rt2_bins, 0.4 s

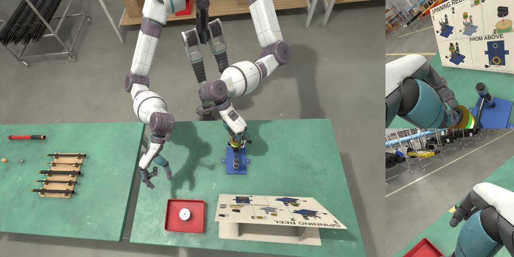R 776 -545 205, 65 4 -76, 7 -100 0, 39, tips 22 17 153, 22 99 155, 9 55 92. L 714 -160 182, 7 3 -100, -90 -42 -8, 4, tips 23 -47 153, 31 -69 155, 6 -72 154. Base. Camera 1130 -372 1098, -51 4 -86, 35 92 -16

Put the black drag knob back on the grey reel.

0 128 128 128 128 128 128 170 128 128 128 128 128 128 128 128 128 128 127 129 128 128 128 255 128 128 128 128 128 128 128 128 128 128 128 128
